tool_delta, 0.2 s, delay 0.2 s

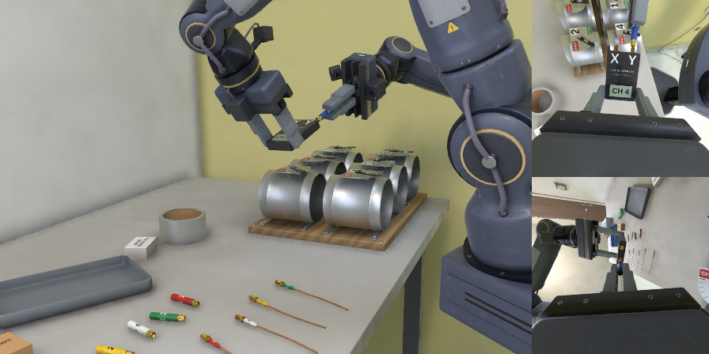R 112 88 944, -63 37 -68, 13 92 38, 9. L 21 126 869, 45 80 40, 72 -6 -69, 53. Camera 342, -1 21 98, 100 3 0

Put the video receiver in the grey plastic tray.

R500499504500500500491 L500500500500500500490
